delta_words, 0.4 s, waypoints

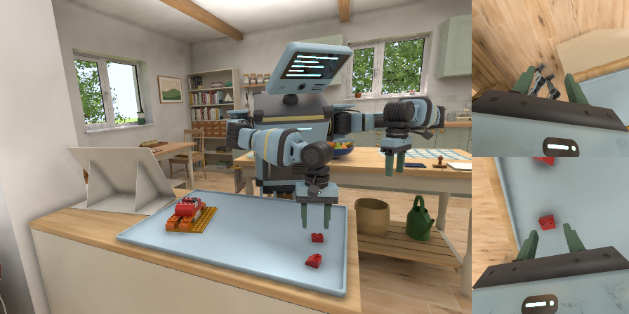R 216 351 661, 0 100 1, -99 -1 17, 50. L 551 255 837, 1 100 -1, -86 1 -52, 60. Base. Camera 407, -1 21 98, 100 5 0

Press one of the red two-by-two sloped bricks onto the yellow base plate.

R right 3 down 7 near 4 tipnear 1 L left 1 B500500500
